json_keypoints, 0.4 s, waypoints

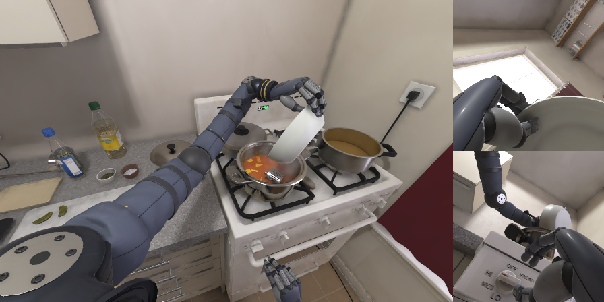R 382 47 821, 50 86 1, 1 -2 100, 35, tips 15 22 125, 23 72 125, 6 72 125, -10 40 66, -21 39 60. L 596 70 1274, -10 -86 -50, 25 46 -85, 0, tips 16 -42 123, 22 -53 125, 5 -54 125, -12 -46 120, -28 -51 109. Base. Head 32 38. Camera 124 46 1473, 67 42 -61, 53 -85 0
{"right": {"points": [322.0, -56.4, 820.0, 382.1, 47.8, 793.8, 382.8, 46.8, 848.7], "thumb": [15.4, 22.0, 124.5], "index": [23.4, 71.9, 125.4], "middle": [6.3, 72.0, 125.4], "ring": [-9.8, 40.4, 66.0], "little": [-21.4, 38.7, 59.8]}, "left": {"points": [608.4, 173.7, 1333.4, 598.9, 74.8, 1265.3, 593.8, 65.6, 1282.3], "thumb": [15.5, -41.9, 123.5], "index": [21.8, -53.4, 125.5], "middle": [5.0, -53.7, 125.2], "ring": [-12.4, -45.9, 120.1], "little": [-27.9, -50.5, 109.4]}, "base": [0.0, 0.0, 0.000], "head": [0.558, 0.662]}

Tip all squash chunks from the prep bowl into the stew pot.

{"right": {"points": [321.7, -56.1, 819.9, 382.2, 47.9, 793.9, 382.3, 47.1, 848.8], "thumb": [15.5, 21.5, 124.5], "index": [23.4, 72.3, 125.3], "middle": [6.2, 72.3, 125.3], "ring": [-9.8, 40.7, 65.7], "little": [-21.3, 38.7, 59.9]}, "left": {"points": [594.8, 108.6, 1357.0, 590.4, 34.4, 1262.3, 584.4, 20.6, 1275.5], "thumb": [18.5, -76.0, 104.4], "index": [18.6, -29.7, 112.8], "middle": [5.0, -42.9, 119.3], "ring": [-11.7, -43.1, 118.6], "little": [-27.8, -50.5, 109.4]}, "base": [0.4, 0.0, -0.001]}
